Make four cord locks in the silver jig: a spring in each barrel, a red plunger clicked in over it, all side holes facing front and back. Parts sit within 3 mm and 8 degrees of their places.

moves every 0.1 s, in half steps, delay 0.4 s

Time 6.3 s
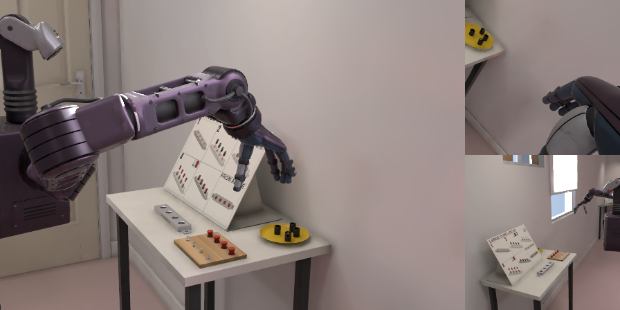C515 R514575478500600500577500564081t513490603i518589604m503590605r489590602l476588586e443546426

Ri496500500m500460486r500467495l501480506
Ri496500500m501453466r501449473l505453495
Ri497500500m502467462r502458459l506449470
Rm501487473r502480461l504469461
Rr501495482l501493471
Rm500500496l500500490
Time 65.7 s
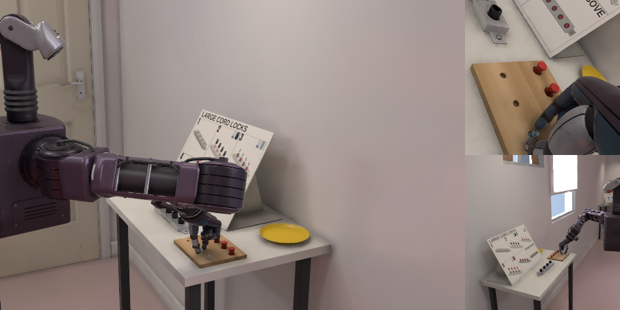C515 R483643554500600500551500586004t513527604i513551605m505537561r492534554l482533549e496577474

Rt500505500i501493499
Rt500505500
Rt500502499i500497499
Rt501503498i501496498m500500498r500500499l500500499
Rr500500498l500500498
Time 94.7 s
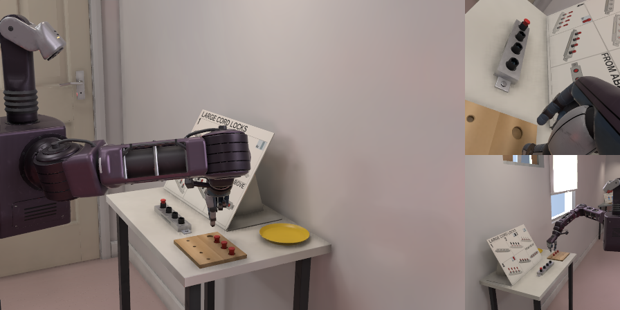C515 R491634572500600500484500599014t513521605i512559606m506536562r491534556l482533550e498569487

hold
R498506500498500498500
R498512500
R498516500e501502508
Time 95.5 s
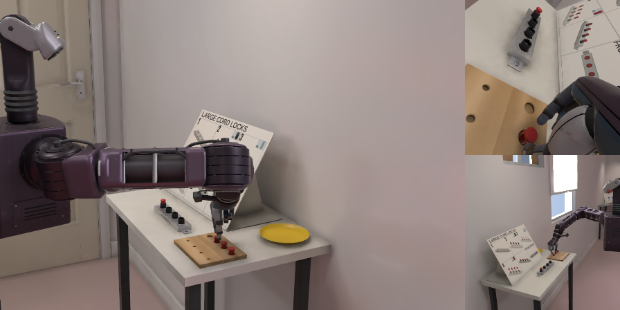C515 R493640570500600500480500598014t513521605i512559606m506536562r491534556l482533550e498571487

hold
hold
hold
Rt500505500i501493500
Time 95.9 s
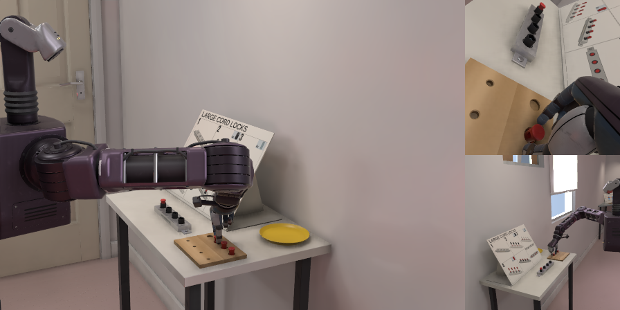C515 R492643570500600500480500598014t513521605i512559606m506536562r491534556l482533550e498572488

hold
Rt500505500i501493500
Rt500505500i500493500
Rt500505500i500494500
Rt500501499i500496499
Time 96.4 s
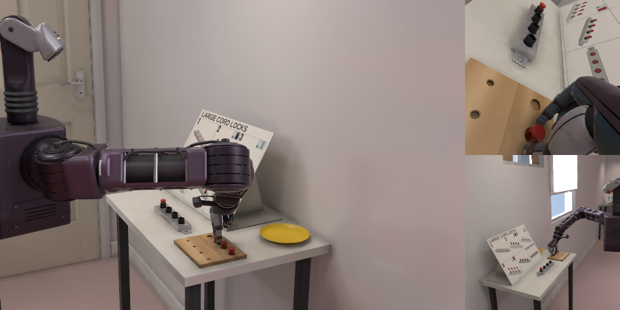C515 R492643570500600500480500598008t513524605i513554606m506536562r491534556l482533550e498572488

Rt500505498i501493497m500500499r500500499l500500499
Rm500500498r500500497l500500498
R498494500500502500500i501495499m500500497
R498484500500504500500l501500498
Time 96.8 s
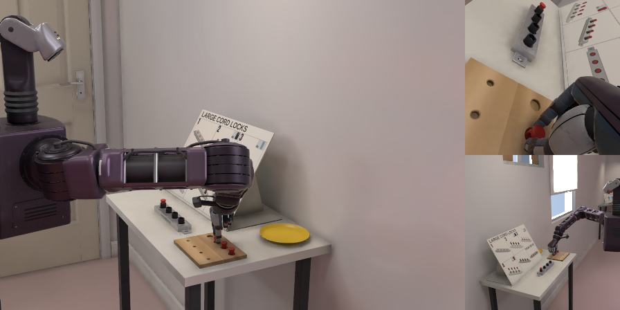C515 R492643571500600500480500598004t513526605i513550606m506536562r491534556l482533550e498572488

R496468504500508500500t501504499m500500498r500501498
R489450511500512500500
R472444532500516500500
R449450560500518500500
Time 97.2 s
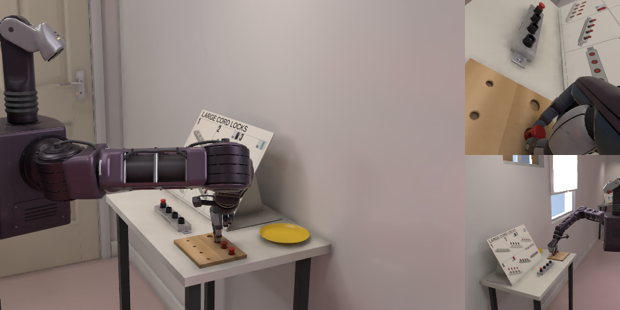C515 R492642570500600500481500598003t512527604i513549606m506536559r491534553l482533548e498571487

R434468581500520500500
R427484593500522500500
R425496595500524500500
R423500595500526500500e478502613
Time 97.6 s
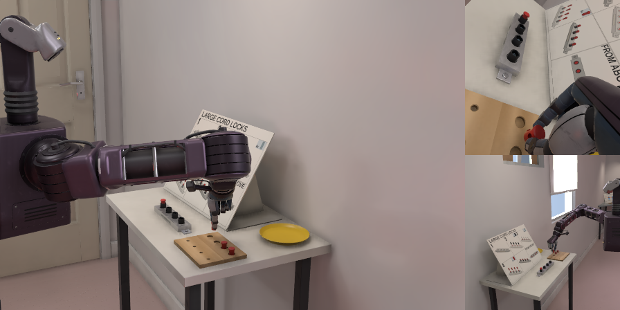C515 R488632576500600500491500600003t513527604i513549606m506536558r491535552l482533547e498565492

R423500595502524500500e470506612
R423498595502524500500e460510611
R427504589502520500500e454514603
R434510579502518498500
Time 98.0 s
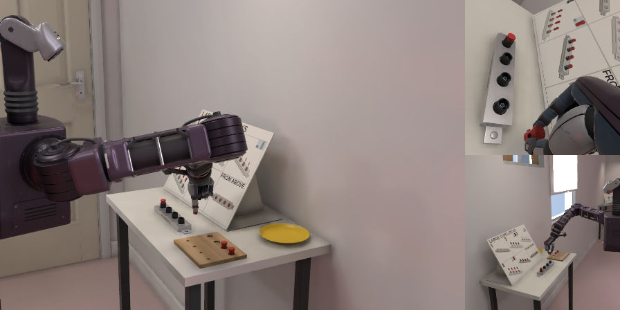C515 R473630595500600499507501600003t513527604i514549606m506536558r491535552l482533547e495563513

R449516560502514498500
R467522536500510500500
R485518515500506500500
R496510504
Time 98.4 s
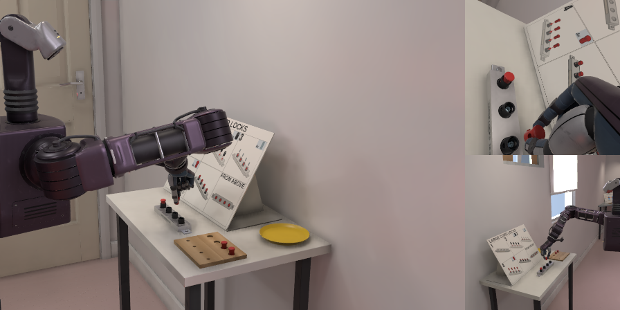C515 R459631613500600500521500598003t513527604i514549606m506536558r491535552l482533547e486565534

hold
hold
hold
R498502500502504494500
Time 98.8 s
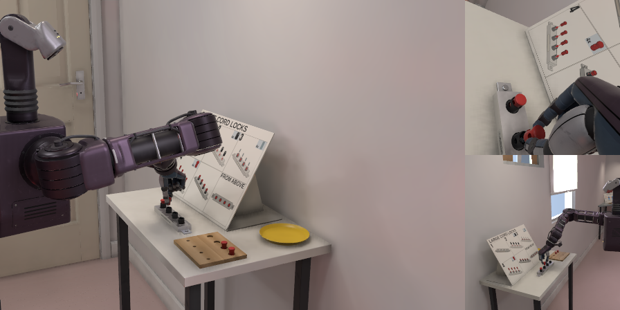C515 R455635618500600499526500597003t513527604i514549606m506536558r491535552l482533547e482568540

R498504502503508490500
R498508502503506490500
R498512502
R498514500
R498514500
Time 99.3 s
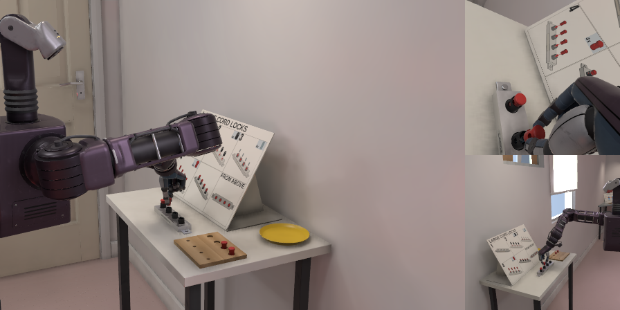C515 R455635618502600500528499596003t513527604i514549606m506536558r491535552l482533547e482569541

hold
hold
hold
Rt501503499i500496498m500500499l500500499
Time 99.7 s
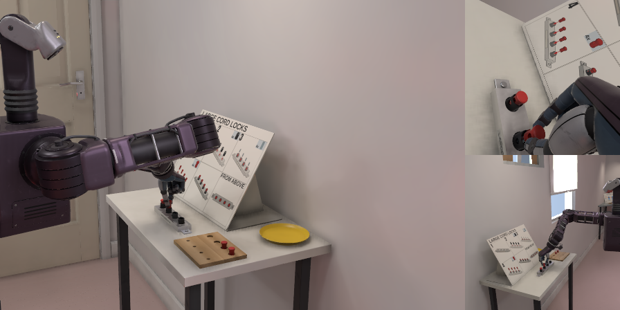C515 R456637618505600501530497595003t513527604i514549606m506536558r491535552l482533547e481571542

Rt500501500i500499500m500500499
Rt500499500i500501500m500500501l500500501
Rt500497500i500503500m500500501l500500501
Rt500495500i500505500
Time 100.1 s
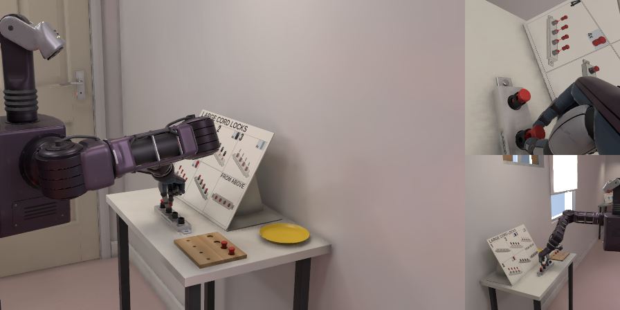C515 R455638618505600501529497596003t513526604i513548606m506536558r491535552l482533547e481571542

Rt500492500i499510499m500500502r500500502l500500501
Rt500497500i499508499r500499502
Ri500504500r500499503l500500501
Rm499500502r500500502l500500501
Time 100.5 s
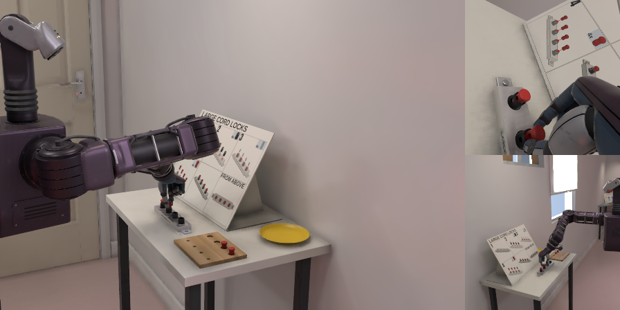C515 R455638618506600501529497596008t513523604i513551606m506536558r491535552l482533547e481571542

R498492500500500502500r500500502
R498486498l501500501
R496480494500500504500e502480494
R497480490498500504500
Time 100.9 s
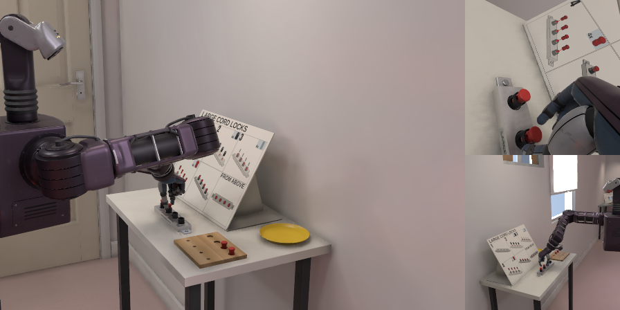C515 R455638618506600501529497596015t513520604i513559606m506536561r492534554l482533549e481571542

R495484482498500504500m500500501l500500501
R496492478500500504500
R496502478500500504500
R495508484
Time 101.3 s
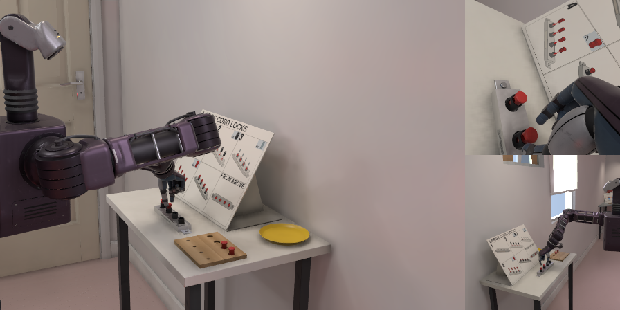C515 R455635617503600501529498596015t513520604i513559606m505536562r492534556l482533549e482568541

R497514492498500502500
R496516498
R498516500
R498520500
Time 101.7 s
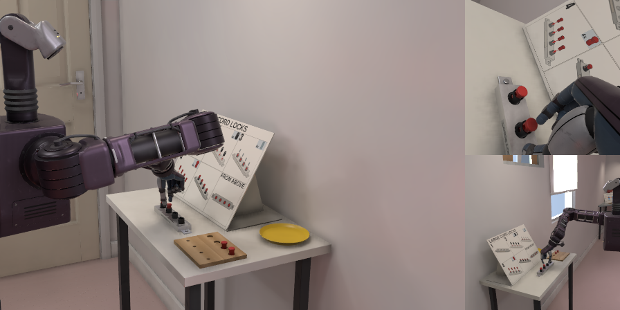C515 R455635613501600500530499596014t513520604i513559606m505536562r492534556l482533550e484568538

R500524500i499500500
R498522498
R498514498
R498504498
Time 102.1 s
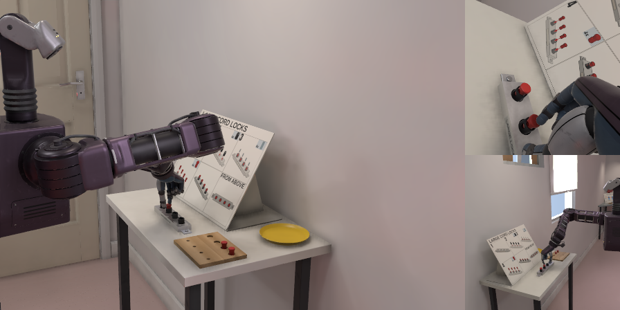C515 R454636613501600501529499596014t513520604i513558605m505536562r492534556l482533550e484569538

R500494506
R501488514
R502492524
R500504526500500500500
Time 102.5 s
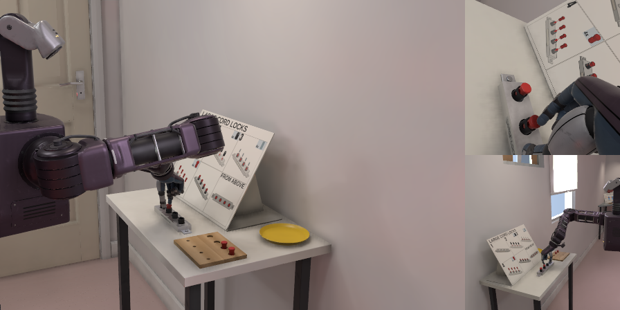C515 R454636613500600501529499596014t513520604i512558605m505536562r492534556l482533550e484569538

R501516518
R500520506
R498514500
hold
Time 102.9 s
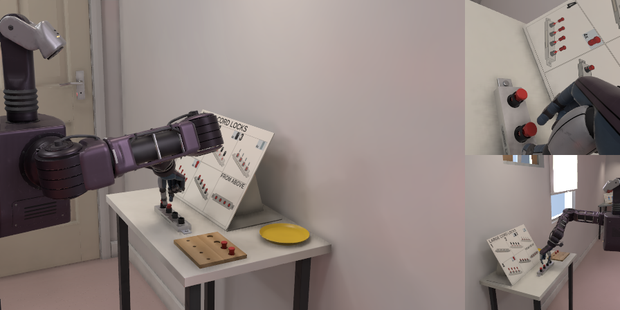C515 R455635617500600500529500596014t513520604i512558606m505536562r492534556l482533550e483569540

hold
R498500500
hold
Rt500505500i501494500
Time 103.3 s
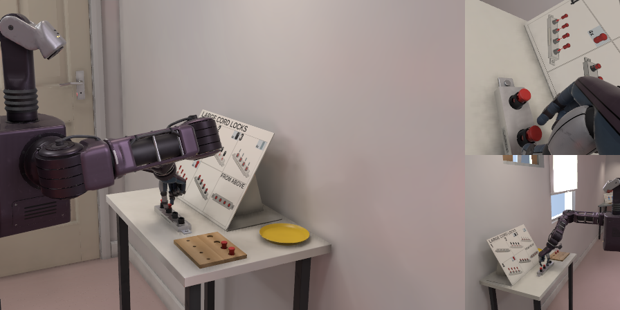C515 R455638618500600500530500596014t513520604i512558606m505536562r492534556l482533550e482571541

hold
Ri501494500
Rt500504500i500494500
Rt500504500i500494500
Rt500501500i500497499
Rt500504499i501495498m500500498r500500498l500500499
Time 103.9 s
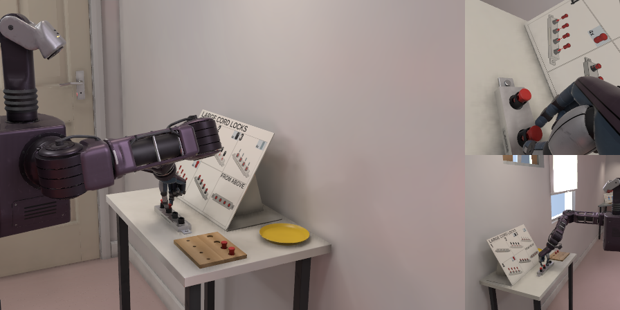C515 R455638618500600500530500596007t513525604i513553606m505536562r492534556l482533550e482571541

Rl500500498
R498498500t501507498i501494498m500500497r500500497
R498494500i501494499m500500497l501500498
R498492500
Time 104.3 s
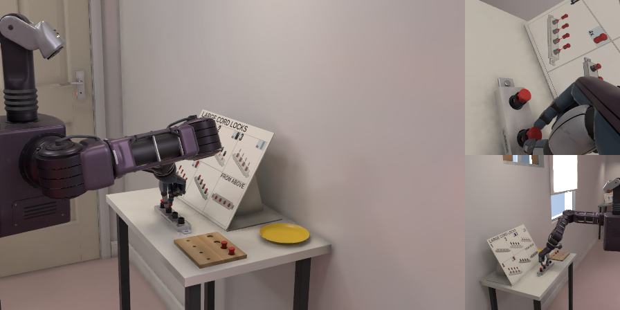C515 R455638618500600500530500596006t513525605i513551606m505536562r492534555l482533550e482571541

Rt500506499m500500498r500501498l500501498
hold
hold
hold
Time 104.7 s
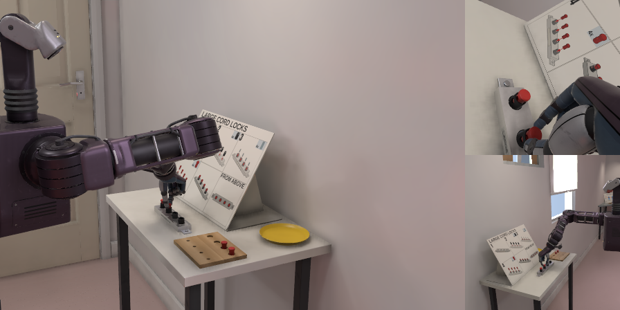C515 R455637618500600500530500596005t513526604i513551606m505537559r492534553l482533548e482571541

R498504500500502500500
R498506500e496500506
R498506500
hold
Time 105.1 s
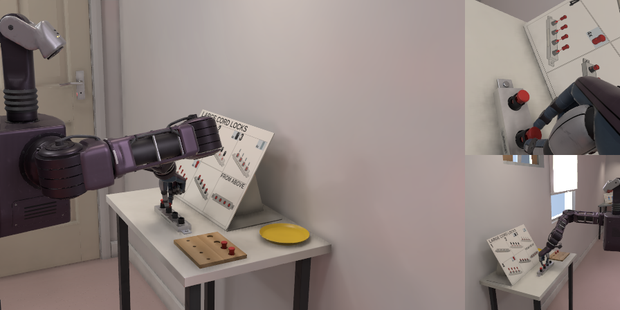C515 R455637618500600500530500596005t512526605i514551606m505537558r492535551l482534546e482570541

hold
hold
hold
hold
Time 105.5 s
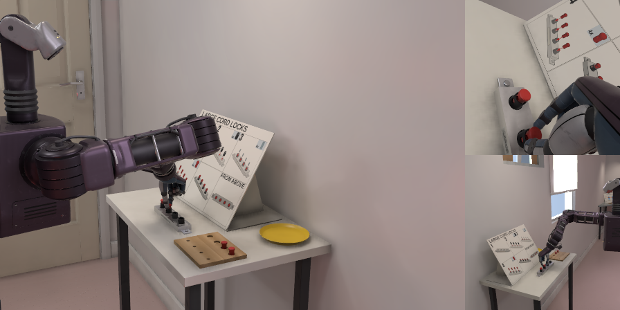C515 R455638618500600500530500595005t512526605i514551606m505537558r492535551l482534546e482570541

R498502498
hold
hold
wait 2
Rt500503499i500497499
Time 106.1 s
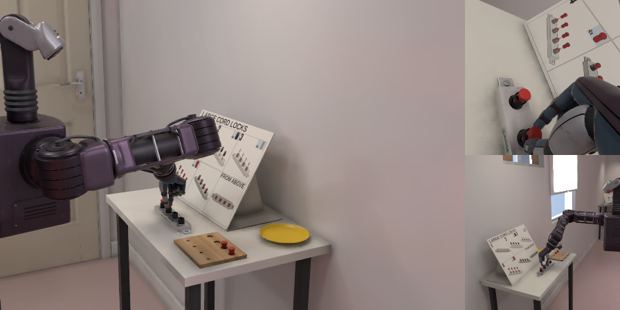C515 R455638618500600500530500595005t512526605i514551606m505537558r492535551l482534546e482571541

Rt500499500i500499500
R498500500t500498500i500502500
Rt500496500i500504500
Rt500492500i499509499m500500501r500500501l500500501
Rt500495500i499507499m500500502r500500502
Rt500499500i499503500m500499503l500500501
Rr500500502l500500501
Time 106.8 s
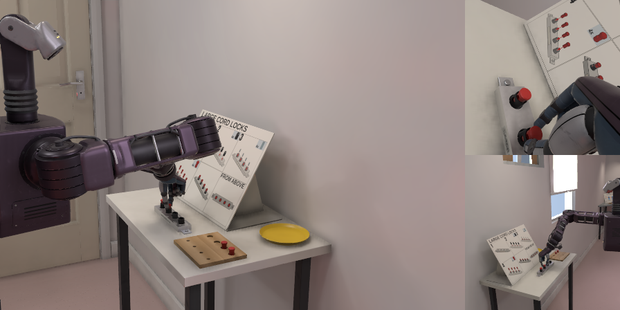C515 R455638618500600500530500595007t512524605i513552606m505537558r492535551l482534546e482571541

R498494500500502500500i500499500m500500502l500500501
R498484500500506500500r500500502l500500501
R507472488500510500500
R520466469500512498500m500501501
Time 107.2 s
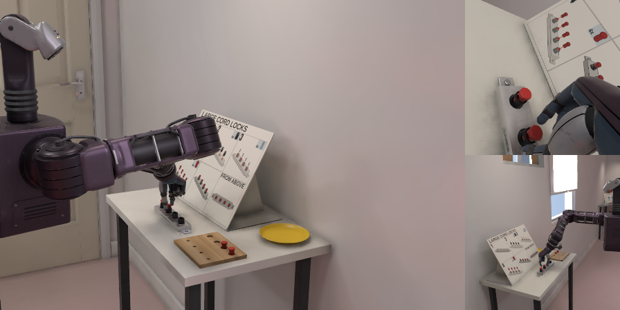C515 R455638618500600500530500595015t512520605i512559606m505536560r492535553l481534547e482571541

R538470445500516500500r500499501l501500501
R554482426500520500500l501499502e539476433
R562492414500526500500l500499501e540482425
R565496410498528500500l500499501e538490421
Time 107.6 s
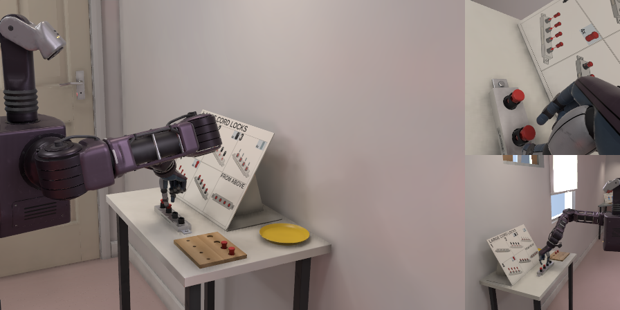C515 R457634615500600500536500593014t512520605i513559606m505536562r492535555l481534548e483568539

R565500410498530500500e534496418
R567500411498530500500e530496414
R565500410500530500500e524498414
R565500410498530500500e518498415
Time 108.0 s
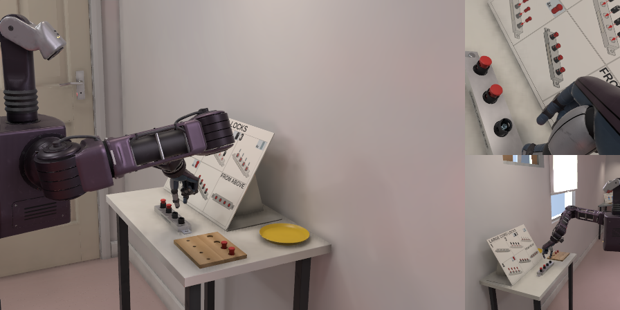C515 R469631599500600500551500586015t512520605i513559606m505537562r492534556l482533550e491564524

R565502412498530500500e514502413
R565502412498528500500e511506407
R558510418498524498500e506508414
R549524429498520498500
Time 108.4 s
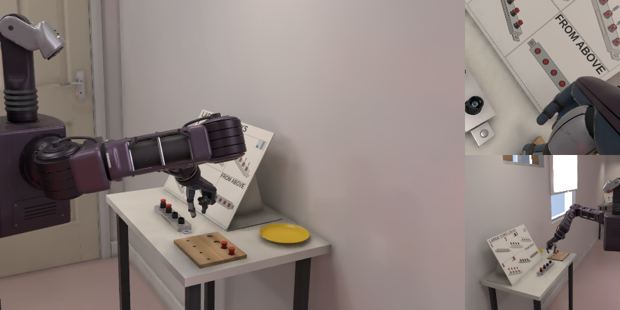C515 R483631581500600501567500574015t512520605i513559606m505537562r492534556l482533550e497564507

R534532452498516500500
R518532477500512500500
R504522494
hold
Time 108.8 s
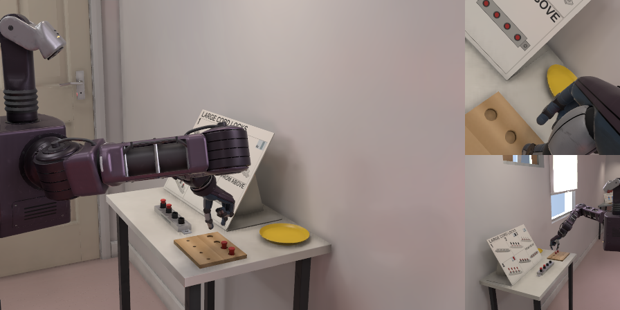C515 R495634565500600500579500561015t512520605i513559606m505537562r492534556l482533550e498566490

hold
R498498500
hold
hold
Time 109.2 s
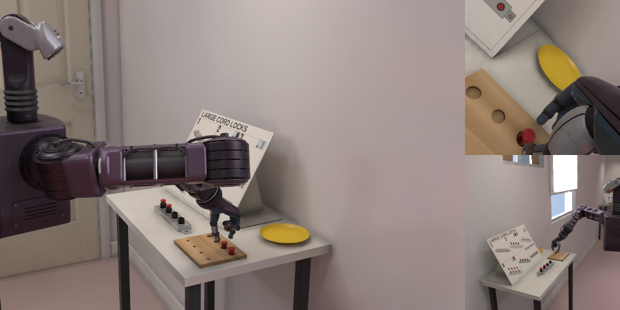C515 R497638562500600500582500557015t512520605i513559606m505537562r492534556l482533550e498569488

hold
R498498502500502500500
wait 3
R498504502
R498510502
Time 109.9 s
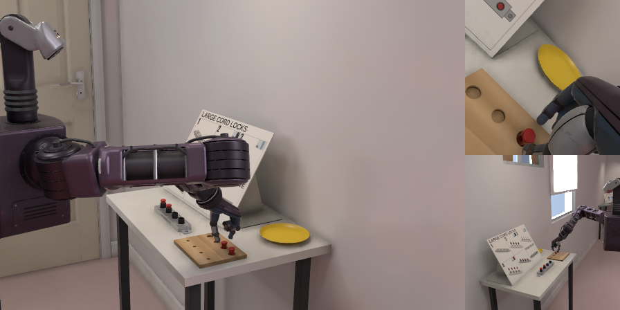C515 R497638562500600500583500556015t512520605i513559606m505537562r492534556l482533550e498569488

R498516502
R498518500
R498514500
R498510500
R498506500
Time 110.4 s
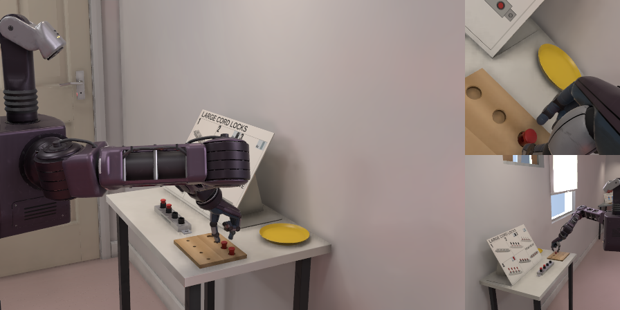C515 R497640562500600500583500556015t512520605i513559606m505537562r492534556l482533550e498571489

hold
R498500502
hold
hold
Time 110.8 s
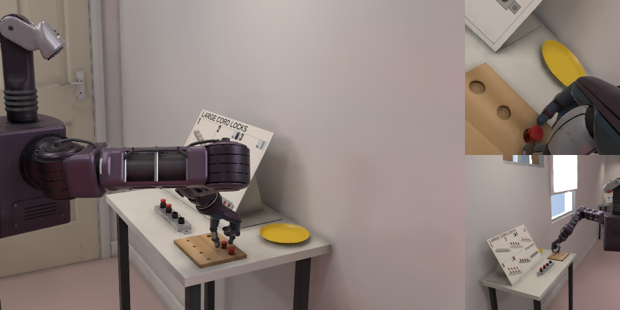C515 R497642562500600500583500556015t512520605i513559606m505537562r492534556l482533550e498572489

Rt500506500i500494500
hold
Rt500506500i500493500
Rt500506500i501493500
Rt500505500i501493500
Rt500502499i500497499
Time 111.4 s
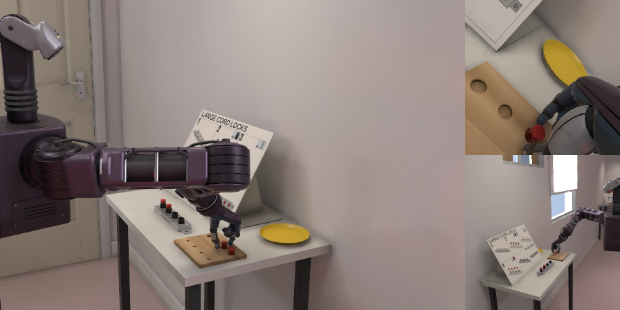C515 R497643562500600500583500556010t512523605i513556606m505537562r492534556l482533550e498572489

Rt501505498i501494498m500500499r500500498l501500499
Rt501506498m500500497l501500498
R498494500500498500500t501508498i501493498r500500497
R498486500500494500500m500500497l500500498
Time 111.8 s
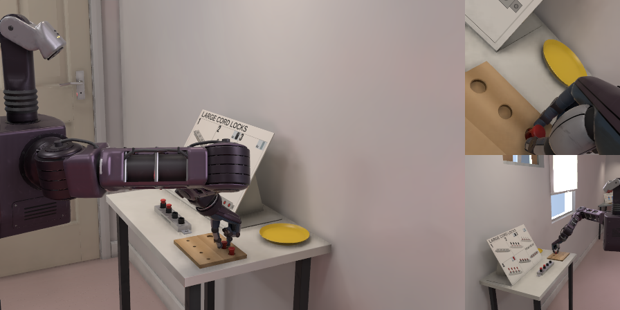C515 R497643562500600500583500556004t512527605i513550607m505537562r492534556l482533550e498572489

R496470504500488500500e497476492
R489452511500482500500
R474444530500476498500m500500499r500501499l500501499
R454450557498472500500
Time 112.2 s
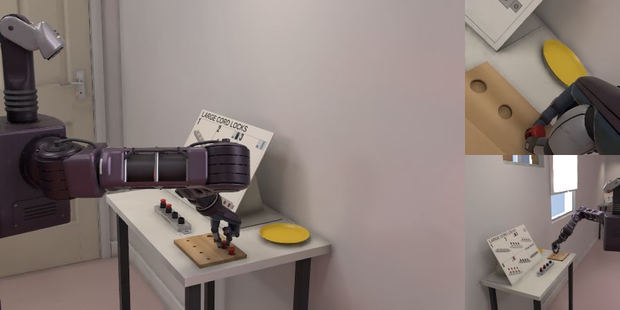C515 R497642562500600500582500557003t513528605i513550606m505537560r492534553l482533548e498572488

R436468578498468500500e497474572
R427484591500464500500e494480586
R425494593500464500500
R425498593500462500500
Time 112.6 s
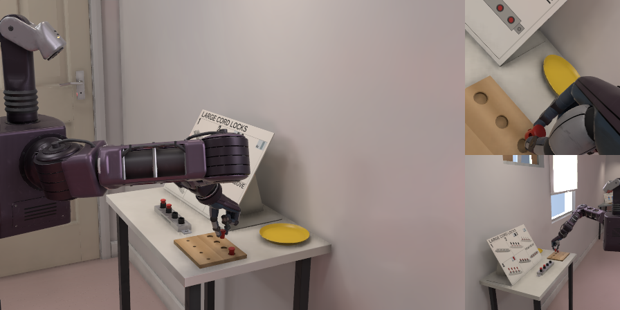C515 R494633566500600500574500568003t513528605i513550606m505537558r492534552l482533547e498565491

R425500593502464500500
R423500593502466500500e473500590
R427504587502470500500e470498584
R434510579502472500500
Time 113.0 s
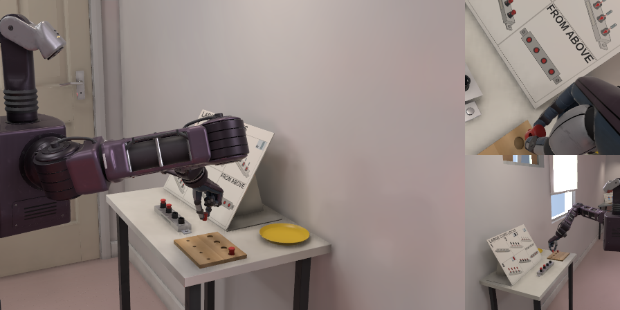C515 R480630583500600499555501583003t513528605i513550606m505537558r492534552l482534547e496563509

R449518560500478500500
R471522534500484500500
R489518513
R496510504502496500500
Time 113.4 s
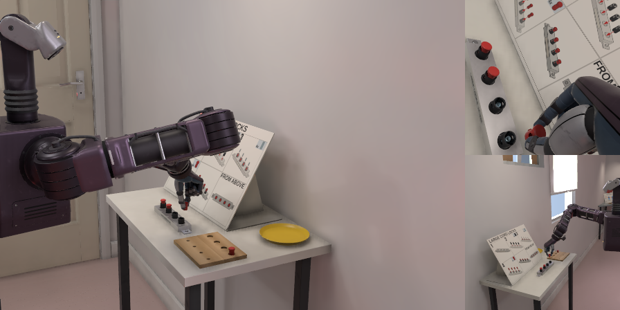C515 R466631601500600500535500594003t513528605i513550606m505537558r492534552l482534547e490563527

hold
hold
hold
R498500500502504498500
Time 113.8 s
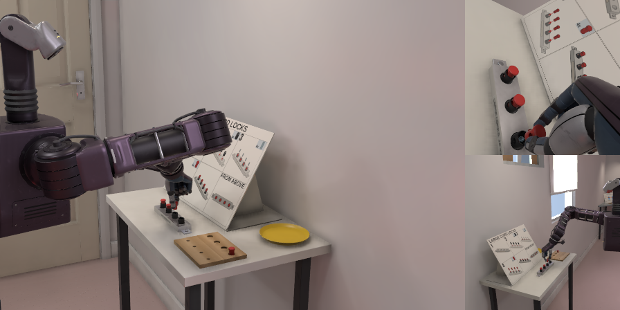C515 R461634608500600499526501597003t513528605i513550606m505537558r492534552l482534547e488566531

R498504500502506498500
R498510502
R498514502
R498514500
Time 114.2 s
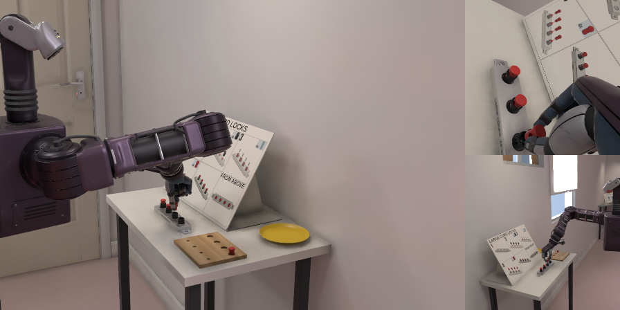C515 R461635608501600500526500597003t513528605i513550606m505537558r492534552l482534547e488566531

R498512500
hold
hold
hold
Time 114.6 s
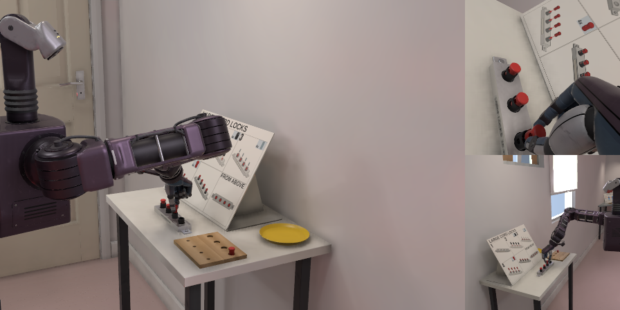C515 R461637608501600501528499596003t513528605i513550606m505537558r492534552l482534547e488569532

Rt501505499i501495499r500500499
Rt500502500i500498500r500500499
Rt500499500i500501500r500500501
Rt500497500i500503500r500500501
Rt500495499i499505499
Rt500492499i499509499m500500502r500500502l500500501
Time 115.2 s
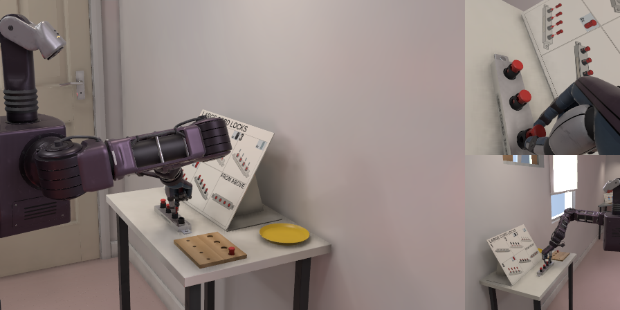C515 R461638608501600501528499596003t513528605i513550606m505537558r492534551l482534547e488569532

Rt500495500i500506500l500499502
Ri500503500l500499502
Rm500500502r500500502l500499502
R498490500
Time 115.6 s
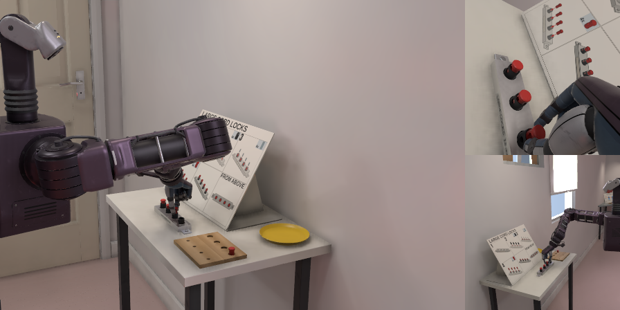C515 R461638608501600501528499596009t513524604i513554606m505537558r492534552l482534547e488569532

R496480498m500500502
R495476488
R496482478498500500500m500500501
R496494474498500502500
